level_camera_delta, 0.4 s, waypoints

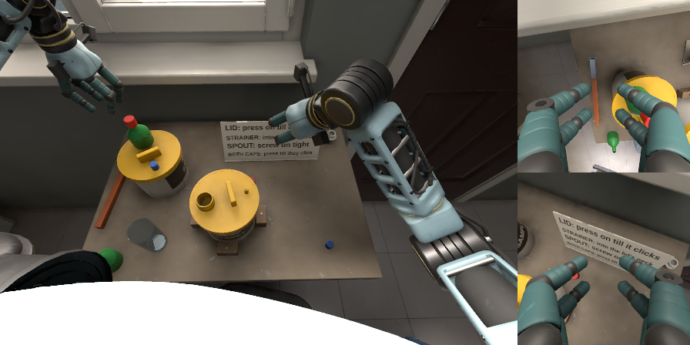R 69 385 354, -26 82 50, 91 3 42, 37, tips 19 -27 131, 19 26 131, -19 27 131, -19 -27 131. L -354 366 413, 0 100 1, 99 0 -12, 31, tips 19 24 131, 19 -24 131, -19 -23 131, -19 23 131. Base. Camera 580, 0 85 52, 100 0 0

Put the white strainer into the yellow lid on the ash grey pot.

R639568576501449499501t500500500i500500500m500500500r500500500 L500500500500500500499t500500500i500500500m500501500r500500500
